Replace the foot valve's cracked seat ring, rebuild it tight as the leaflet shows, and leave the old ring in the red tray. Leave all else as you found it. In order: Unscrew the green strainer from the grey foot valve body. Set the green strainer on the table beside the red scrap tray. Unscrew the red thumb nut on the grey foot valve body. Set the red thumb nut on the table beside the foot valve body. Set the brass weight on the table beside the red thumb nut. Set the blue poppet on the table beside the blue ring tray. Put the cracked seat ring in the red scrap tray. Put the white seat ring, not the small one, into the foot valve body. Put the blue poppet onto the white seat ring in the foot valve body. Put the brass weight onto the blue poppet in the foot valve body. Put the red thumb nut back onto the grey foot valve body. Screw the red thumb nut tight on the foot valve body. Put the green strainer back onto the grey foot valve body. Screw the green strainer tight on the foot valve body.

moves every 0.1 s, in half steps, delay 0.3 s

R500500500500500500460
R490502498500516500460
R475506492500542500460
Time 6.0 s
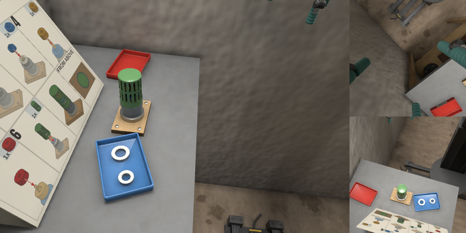C544 R575549391500600500492500400128e584453338

R450510485500568500500
R423514476500588500500
R406518472500598500500
R398520470500602498461
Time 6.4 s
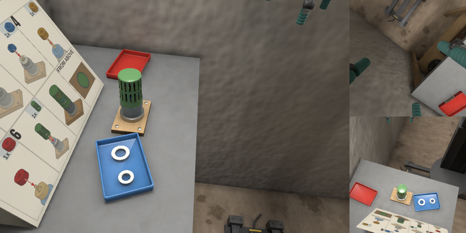C544 R569551390500600500463500407128e580453337

R397522468500604500500
R398520470502602500500
R400520471502602500500
R396520470500604500500
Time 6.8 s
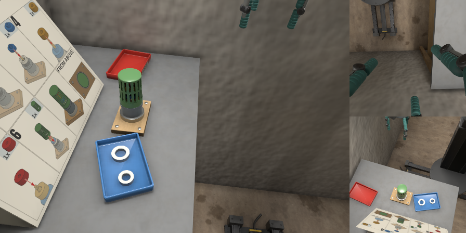C544 R548555384500600500409500458098e565455335

R396520470500604500500
R399520468502602500500
R399520468502604500500
R396520470501604502500
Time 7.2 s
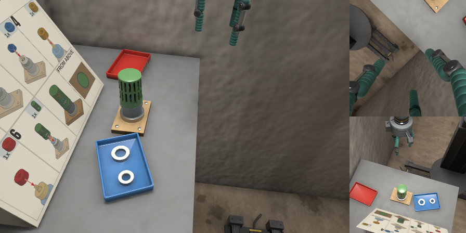C544 R526559378501600499406501533084e549459332

R398520470501604502500
R400520471502602500500
R408520473502602500500
R420518476502602500500
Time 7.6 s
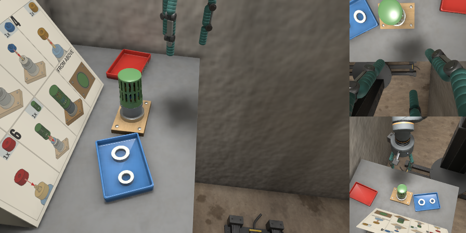C544 R503564372500600500456501590084e534466329

R438512482501588502500
R460508488501562502500
R481504495500534502500
R492500498500514502500
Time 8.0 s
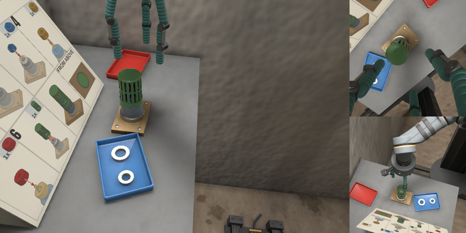C544 R485567367501600500527500596084e522475326

hold
hold
hold
R500500500
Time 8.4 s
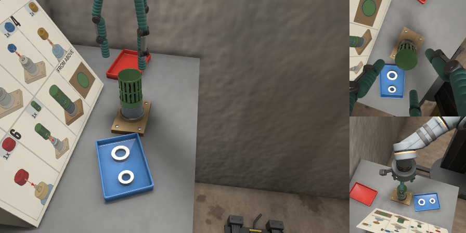C544 R483568367500600500542500591084e521477325

R500500498 B500499500
R499500496 B500498500
R500500494 B500497500
R500500492 B500496500
R501500490 B500495500
R499500489 B500494500
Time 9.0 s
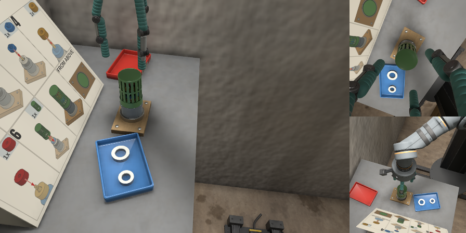C544 R483568367499600500542500591084e521476325

R499500487 B500493500
R500500485 B500492500
R500500484 B500491500
R499500481 B500490500
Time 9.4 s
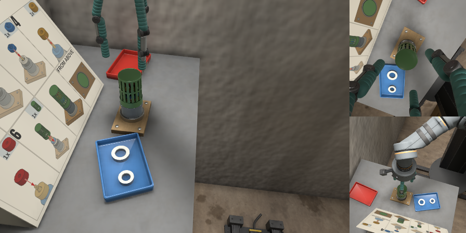C544 R483568367499600500542500591084e521475326

R498500477 B500489500
R498500477 B500489500
R500500477 B500488500
R498500475 B500487500
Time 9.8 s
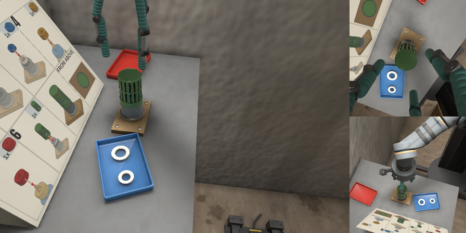C544 R483568367499600500542500591084e521473327

R499500473 B500486500
R499500473 B500486500
R499500473 B500486500
R497500470 B500485500
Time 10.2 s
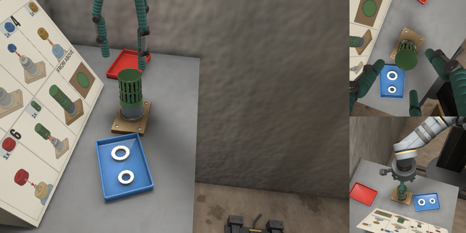C544 R483568367499600500542500591084e521471328

R498500467 B500484500
R498500468 B500484500
R500500469 B500484500
R500500467 B500483500
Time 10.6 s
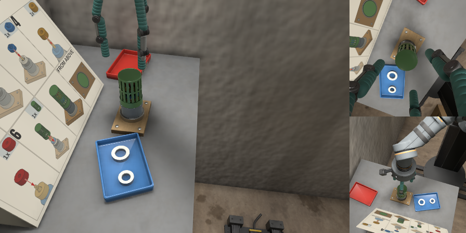C544 R483568367499600500542500591084e521468330

R498500467e500488484 B500483500
R498500468e500488484 B500483500
R498500468e499490481 B500483500
R496498466 B500483500
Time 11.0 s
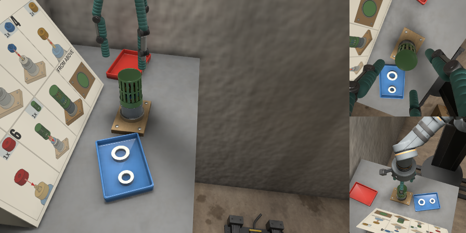C544 R483568367499600500542500591084e522466333

R497500464 B500483500
R499500465 B500483500
R500500467 B500483500
R500500469 B500483500
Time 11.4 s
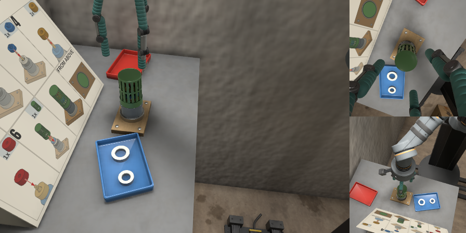C544 R483568367499600500542500591084e522464336

R498500467 B500483500
R498500468 B500484500
R498500468 B500484500
R498500468 B500484500
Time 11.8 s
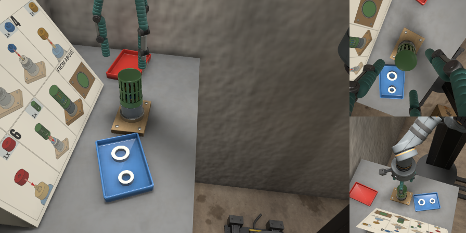C544 R483568367499600500542500591084e523462338

R500500469 B500485500
R499500473 B500486500
R499500473 B500486500
R499500473 B500486500
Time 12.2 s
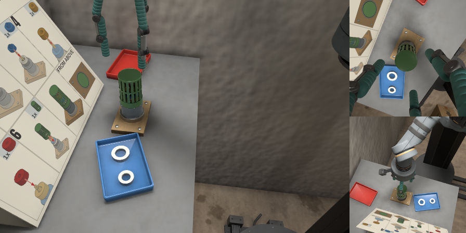C544 R483568368500600500542500591084e523461341

R498500475 B500487500
R500500477 B500488500
R500500477 B500489500
R499500479 B500490500
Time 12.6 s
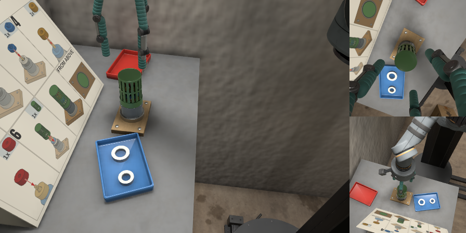C544 R483568368499600500542500591084e524460343

R499500481 B500490500
R498500483 B500491500
R500500485 B500492500
R500498485 B500493500
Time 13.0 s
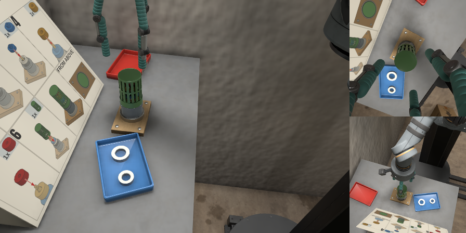C544 R483568368499600500542500591084e524459344

R499498487 B500494500
R498500491 B500495500
R500502494 B500496500
R500500494 B500497500
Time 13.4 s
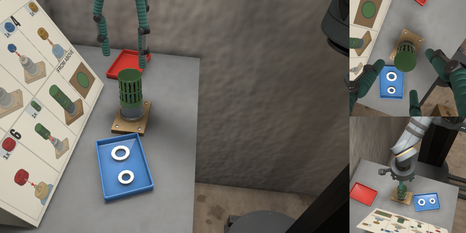C544 R483568368499600500542500591084e524458345

hold
R501500496 B500499500
hold
hold
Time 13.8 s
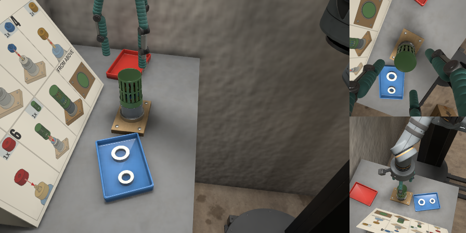C544 R483568368500600500542500591084e524458346

R500502500500500500484
R499512498
R495526497
R493544496
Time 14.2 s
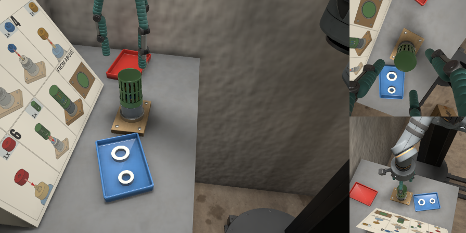C544 R483568368500600500542500591084e524458346

R493556496
R497556497
R500548498
R500536498
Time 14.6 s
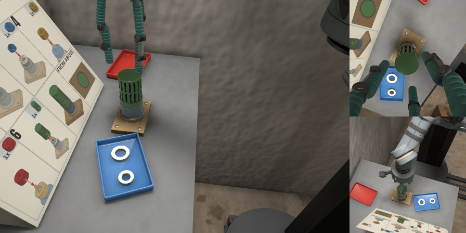C544 R482575367500600500542500591068e520463347

R500524500
R500512500
hold
R500500500
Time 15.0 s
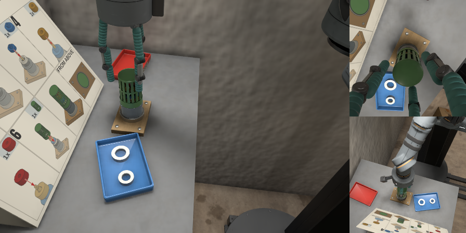C544 R482584367500600500542500591068e516467349

R500500500500500500472
hold
hold
hold
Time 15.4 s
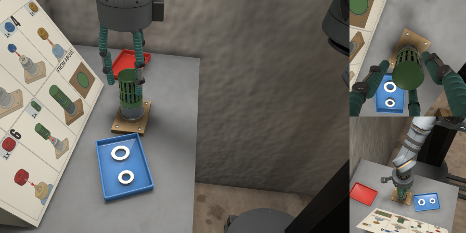C544 R482585367500600500542500591067e516467349

hold
hold
hold
hold
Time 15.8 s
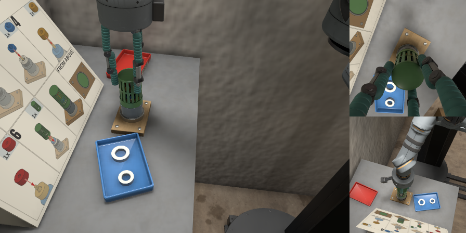C544 R482586367500600500542500591052e516467349

R500500500500456500500
R500500500500410500500
R500498500500390500500
R500498500500390500500
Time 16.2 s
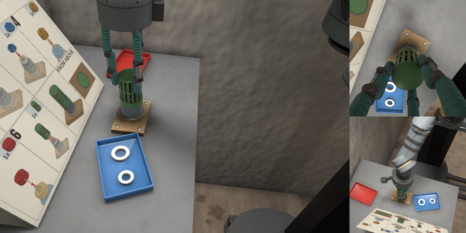C544 R482585367500600500531500595051e516467349

R500498500500390500500
R500498500500390500500
R500498500500392500500
R500498500500392500500
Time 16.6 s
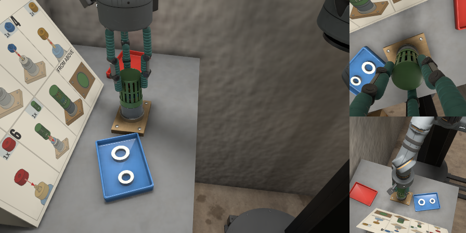C544 R482585367500600500451500587051e516466351

R500498500500392500500
R500498500500390500500
R500498500500390500500
R500498500500390500500
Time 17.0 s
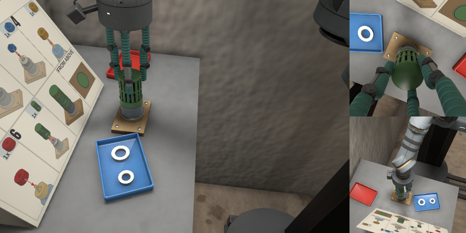C544 R482585367500600500403500525051e516466353

R500498500500392500500
R500498500500390500500
R500498500500390500500
R500498500500390500500
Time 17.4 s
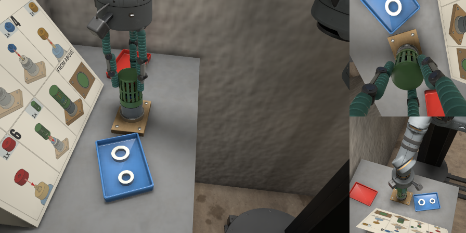C544 R482585367500600500416500446051e516465354

R500498500500392500500
R500498500500392500500
R500498500500392500500
R500498500500390500500
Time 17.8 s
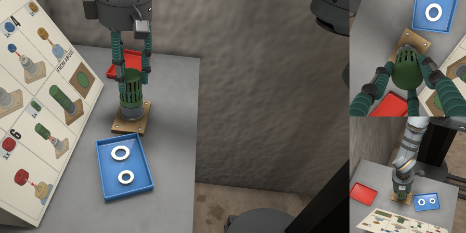C544 R482585367500600500483500401051e516465356

R500498500500392500500
R500498500500392500500
R500498500500390500500
R500498500500390500500
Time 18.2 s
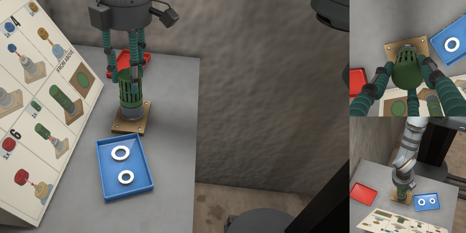C544 R482585367500600500560500420051e517466357

R500498502500390500500
R498498501500390500500
R498498501500390500500
R498498501500392500500
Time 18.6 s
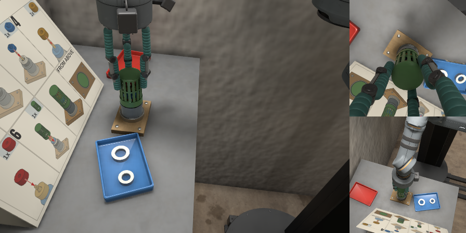C544 R482585367500600500599500489051e518466359

R498498501500392500500
R498498501500398500500
R498500501500436500500
R498500501500476500500
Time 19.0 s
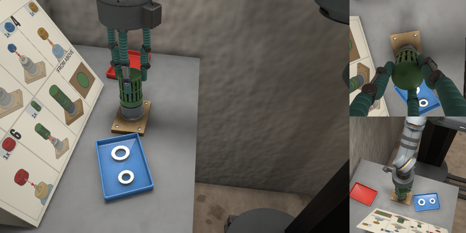C544 R482585367500600500576500565051e519467360

hold
hold
R498500501500500500510
hold
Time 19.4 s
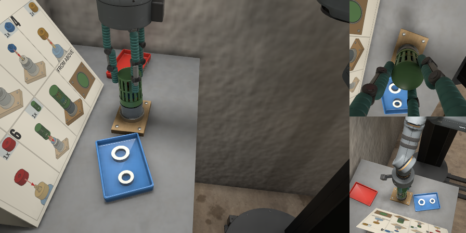C544 R482585367500600500554500584051e520467360

hold
R500500500
hold
hold
R500500500500526500500
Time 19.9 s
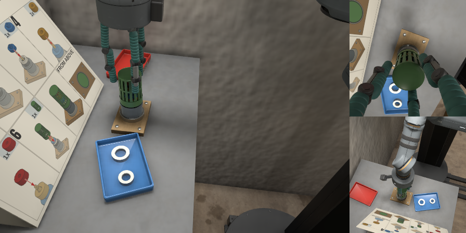C544 R482585367500600500554500584061e520467360

R500500500500568500500
R502500500500598500500
R502500500500608500500
R500500500500610500500
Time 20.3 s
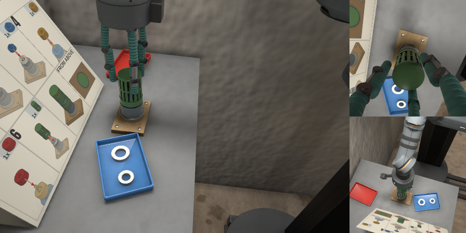C544 R482585367500600500572500569061e519467360

R500500500500608500500
R500500500500610500500
R500500500500608500500
R500500500500608500500
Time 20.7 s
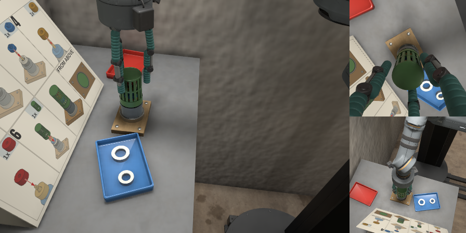C544 R482585367500600500600500495061e518466359

R500500500500610500500
R500500500500608500500
R500500500500610500500
R500500500500608500500
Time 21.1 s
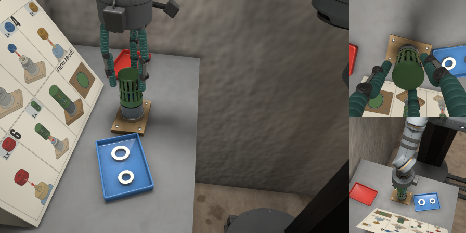C544 R482585367500600500564500424061e517465357

R500500500500610500500
R500500500500608500500
R500500500500608500500
R500500500500610500500
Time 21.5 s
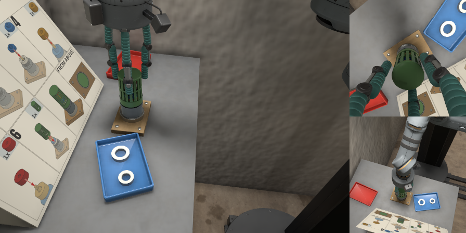C544 R482585367500600500488500401061e517465356

R500500500500608500500
R500500498500608500500
R500500498500608500500
R500500500500610500500
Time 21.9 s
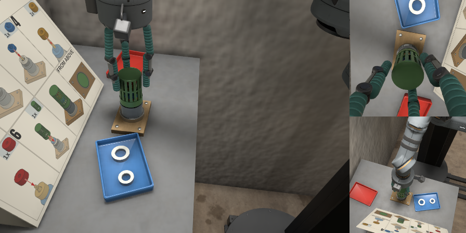C544 R482585367500600500419500441061e516465354

R500500500502610500500
R500500500502608500500
R500500500500608500500
R500500500500610500500
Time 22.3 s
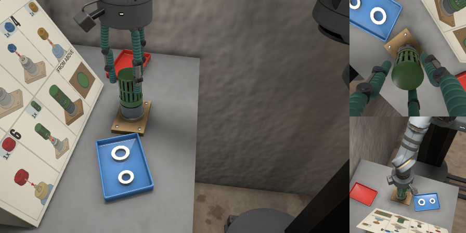C544 R482585367500600500402500519061e516465352

R500500500500608500500
R500500500500608500500
R500500500500608498500
R500500500500610498500e499502496
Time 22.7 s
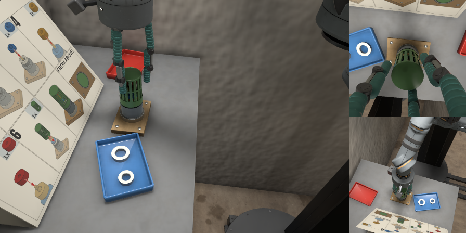C544 R482585367500600500447500585061e516466350

R502500500500608500500
R501500502500584500500
R500500500500542500500
hold
